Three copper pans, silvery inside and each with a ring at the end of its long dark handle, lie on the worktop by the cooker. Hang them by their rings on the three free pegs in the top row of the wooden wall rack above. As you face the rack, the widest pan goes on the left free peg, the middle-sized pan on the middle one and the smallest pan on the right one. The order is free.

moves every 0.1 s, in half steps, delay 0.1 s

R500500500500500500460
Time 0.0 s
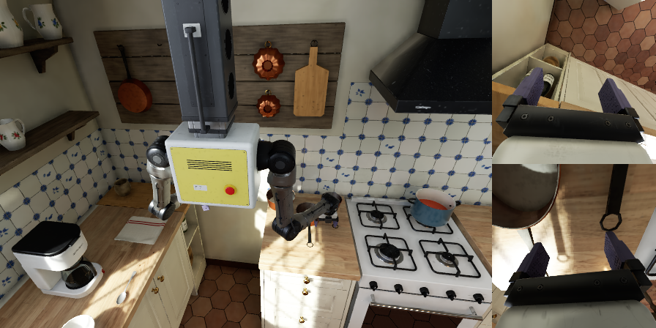C532 R597779526500599513600501494094e534722469 L424779578513599504507503400094e385718503

R504498498498496496460
R512494493495488492460
R522488488490476486500
R533482483484464480460
R540478483480458475460
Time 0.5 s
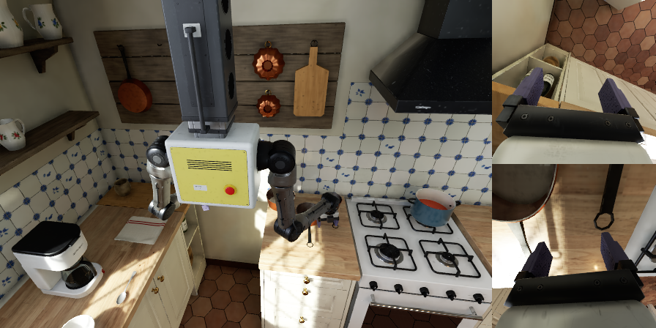C532 R600777524506599508600494506078e536722467 L424779578513599504507503400094e385718503

R541478481480454473460
R540478483477450473467
R536478485476448475500
R531476489475450476500e547488464
R527478491474450478500
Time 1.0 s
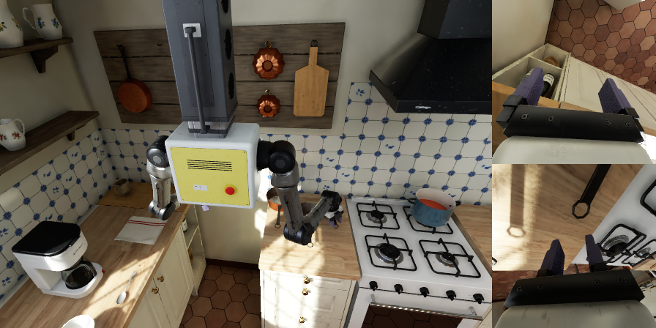C532 R610771520528596496584478550033e546721459 L424779578513599504507503400094e385718503

R524480492471450481500
R522482495472450484500
R518482498472450484500
R516486498469450485500
R513488499468450487500e546478480
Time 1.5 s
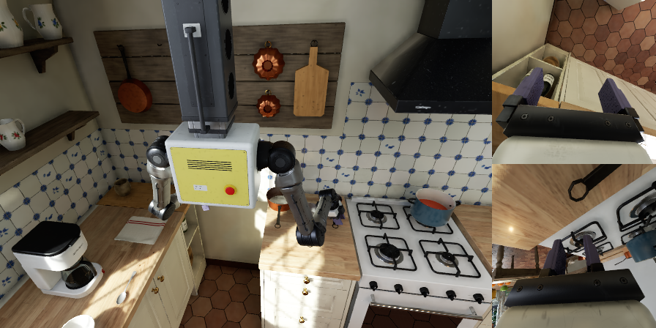C532 R615766519547588489549484586032e557717451 L424779578513599504507503400094e385718503

R510490499467450488500e547476483
R507490500466450490500e545476486
R506492502465452492500
R507494504466452494500
R506498502464452496500
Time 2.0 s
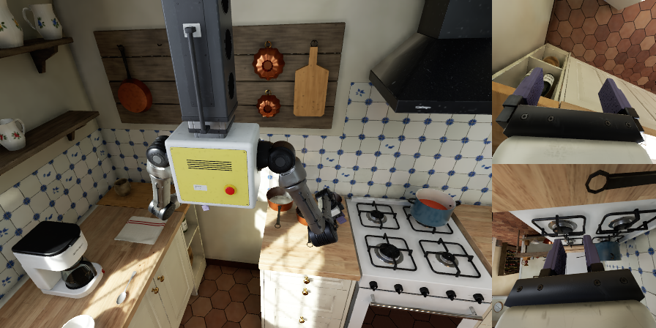C532 R618764519560579488506511599032e568711447 L424779578513599504507503400094e385717503

R503498502463452495500
R501500503463452495500
R501500506462454497500
R502500504461454498500
R504500505461454498500e539472509
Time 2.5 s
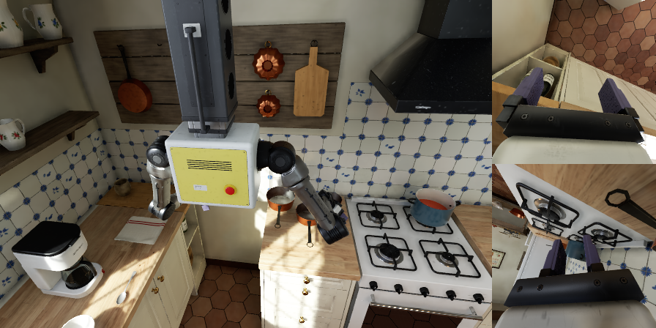C532 R618764520568573490466543584032e578705447 L424779578513599504507503400094e385717503

R501502506461454498500
R503502507460456500500
R503502507461456501500
R505500508461454501500
R503500509460454500500
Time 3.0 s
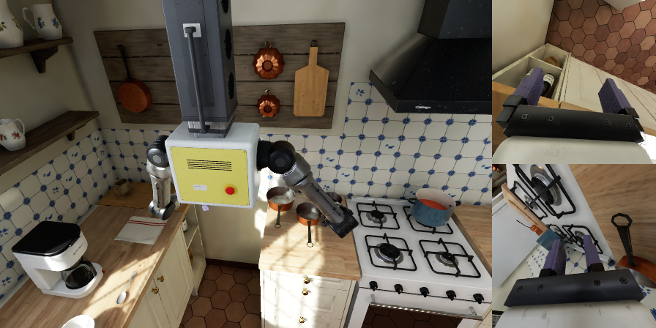C532 R619764521572569493440567544032e586699450 L424779578513599504507503400094e385717503

R504500512460454500500
R504500512460456500500
R506498513460456500500
R504496517460454500500
R503496521461454501500
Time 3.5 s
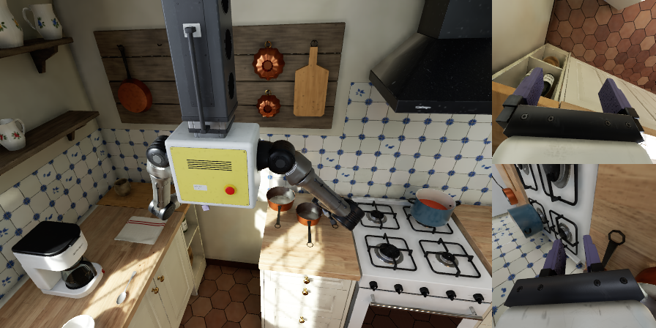C532 R620764524574568498433573490032e593693454 L424779578513599504507503400094e385717503

R505496522461454501500
R504496524462452499500
R503496528462452499500
R500496533463452498500
R498496539463452498500
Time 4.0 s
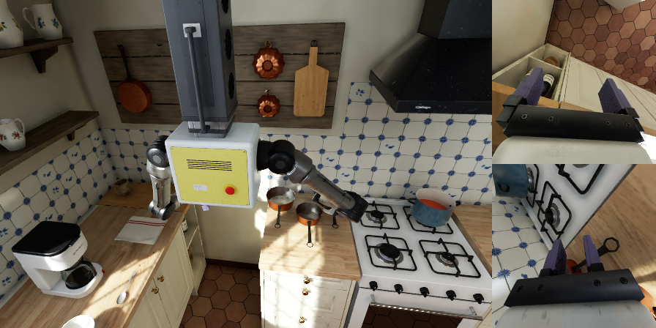C532 R621763531573568506448561440032e598688459 L424779578513599504507503400094e385717503

R494498542466450497500
R494500546466450497500
R491500551467448495500
R485502560467448495500
R480504563469450497500
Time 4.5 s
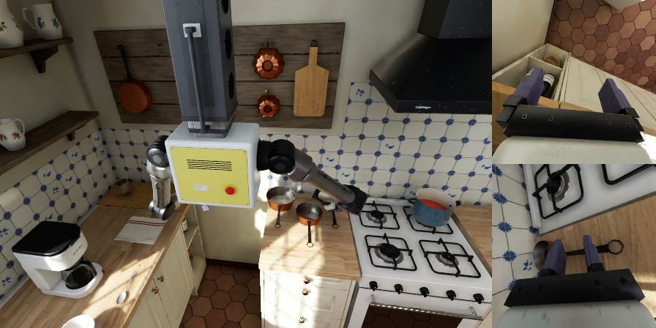C532 R620762543570569518485538409032e600686467 L424779578513599504507503400094e385717503

R477506569473452497500
R480504561481460497500
R482504546485470497500
R488502526491482499500
R495502511
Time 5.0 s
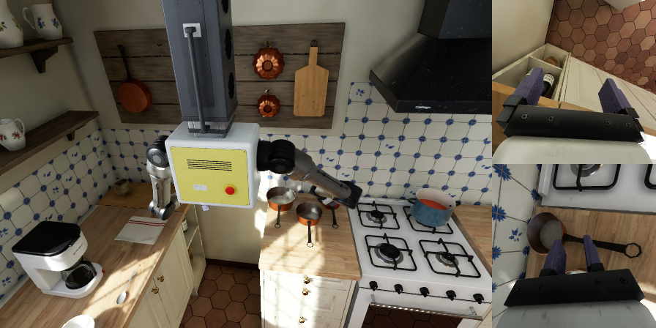C532 R615764557564572527519519404032e599686477 L424779578513599504507503400094e385717503

hold
hold
hold
B500503500
B500512500
B500525500
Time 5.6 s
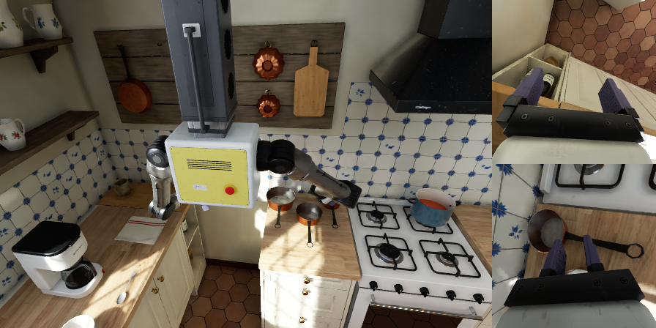C532 R614764558564572528521519404032e598687478 L424779578513599504507503400094e385717503

B500538500
B500549500
B500558500
B500563500
B500567500
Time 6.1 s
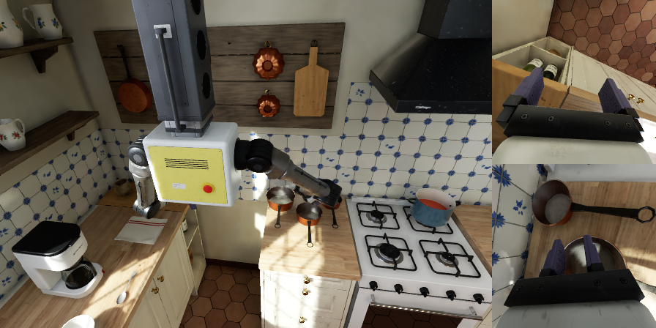C532 R591764562564572528521519404032e578687481 L401779582513599504507503400094e365717506

B500568500
B500565500
B500561501
B500554501
B500545500
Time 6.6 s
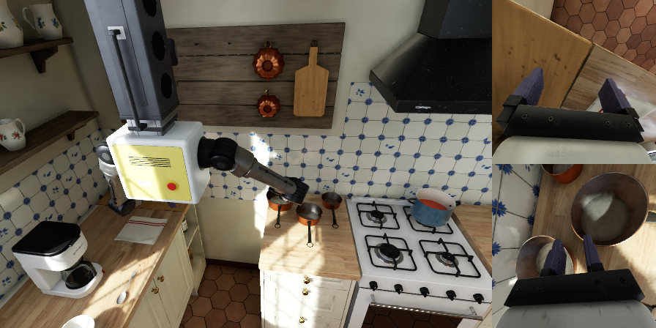C532 R558764568564572528521519404032e545687487 L367779587513599504507503400094e332717512

B500534500
B500522500
hold
hold
hold
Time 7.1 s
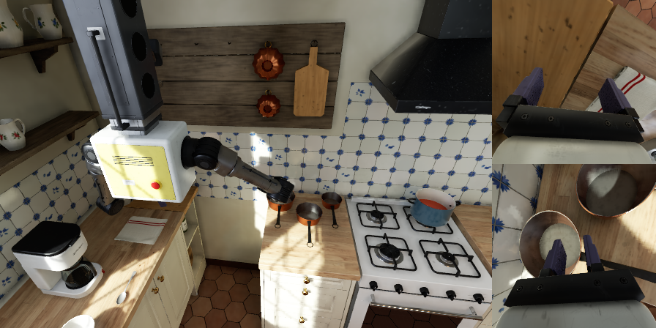C532 R545764570564572528521519404032e529687489 L354778590513599504507503400094e316717514

hold
hold
hold
hold
R506522506500498500500
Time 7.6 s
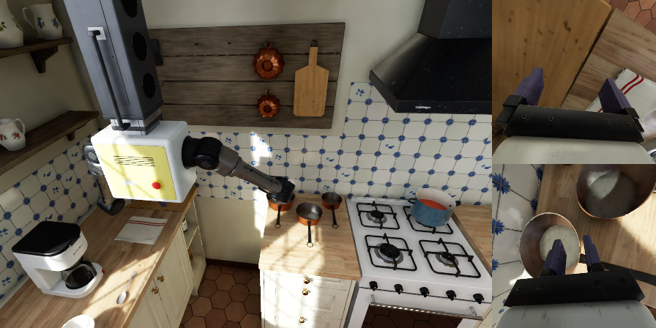C532 R546764570564572528521519404032e530687489 L355779589513599504507503400094e316717514

R511544512500496500500
R512552515
R510548514500498500500
R507544512
R505542510500500500468
